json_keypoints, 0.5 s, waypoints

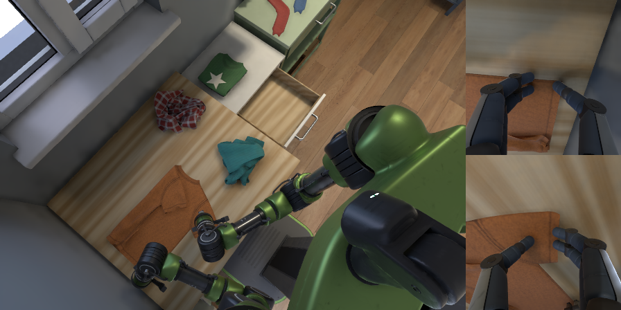R 292 108 778, 0 1 -100, -86 51 0, 28, tips 0 -23 145, 12 22 146, -12 22 146. L 349 351 778, 1 0 -100, 4 100 0, 29, tips 0 24 145, 12 -22 146, -12 -22 146. Base. Camera 210 106 1918, 15 -24 -96, -79 -61 3
{"right": {"points": [291.7, 107.5, 898.3, 312.6, 96.0, 778.3, 271.0, 120.5, 778.4], "thumb": [0.0, -23.1, 144.8], "index": [11.5, 22.4, 146.2], "middle": [-11.5, 22.1, 146.2]}, "left": {"points": [348.5, 350.2, 897.7, 350.1, 374.9, 777.8, 348.3, 326.3, 777.6], "thumb": [0.0, 23.6, 145.1], "index": [11.5, -22.5, 146.3], "middle": [-11.5, -21.9, 146.3]}, "base": [0.0, 0.0, 0.000]}

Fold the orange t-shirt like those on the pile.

{"right": {"points": [296.8, 104.9, 894.9, 305.4, 100.9, 774.9, 288.1, 110.9, 775.0], "thumb": [0.0, 3.7, 134.8], "index": [11.5, -0.1, 138.9], "middle": [-11.5, -1.4, 139.0]}, "left": {"points": [348.7, 346.1, 893.9, 349.5, 356.6, 774.0, 348.8, 336.6, 773.9], "thumb": [0.0, -3.3, 134.5], "index": [11.5, -0.5, 138.9], "middle": [-11.5, 2.4, 138.5]}, "base": [-0.6, -0.1, 0.000]}
